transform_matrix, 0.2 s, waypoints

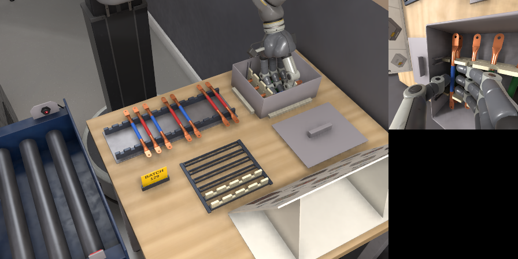R 566 303 894, 51 -1 -86, -86 2 -51, 11, tips 0 -19 175, 30 16 178, 0 16 178, -30 16 178. Base. Camera 1222 -352 1714, -58 30 -75, 47 88 -1
matrix: -0.021 -0.858 0.514 0.566 -1.000 0.017 -0.013 0.303 0.002 -0.514 -0.858 0.894; gripper: 0.011; thumb: 0.000 -0.019 0.175; index: 0.030 0.016 0.178; middle: 0.000 0.016 0.178; ring: -0.030 0.016 0.178
base: 0.000 0.000 0.000

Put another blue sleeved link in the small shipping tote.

matrix: -0.026 -0.856 0.516 0.567 -1.000 0.020 -0.016 0.303 0.003 -0.516 -0.857 0.894; gripper: 0.012; thumb: 0.000 -0.019 0.176; index: 0.030 0.018 0.178; middle: 0.000 0.017 0.178; ring: -0.030 0.017 0.178
base: 0.001 0.000 0.000
